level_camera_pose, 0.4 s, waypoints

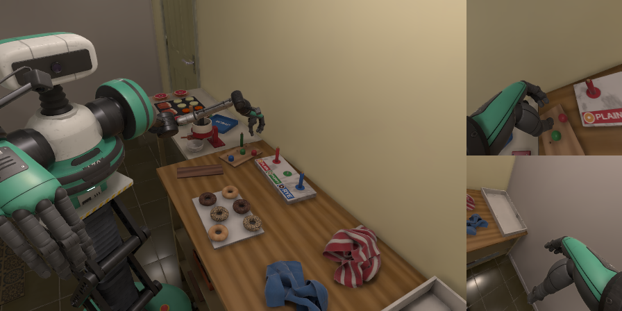R -232 304 267, 0 100 0, 85 0 -53, 96, tips 15 -12 123, 21 106 124, 4 106 125, -13 107 122, -28 104 102. L 111 689 1252, 1 100 2, -73 2 -69, 31, tips 15 -24 124, 23 -70 125, 6 -70 125, -10 -40 66, -21 -39 60. Base. Camera 841, 0 55 83, 100 0 0
R442576317500600500585500447096t500500500i500500500m500500500r500500500l500500500 L528672563501600502427502431031t500500500i500500500m500500500r500500500l500500500 B500500500

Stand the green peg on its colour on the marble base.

L512679586500600502465501406030t500500501
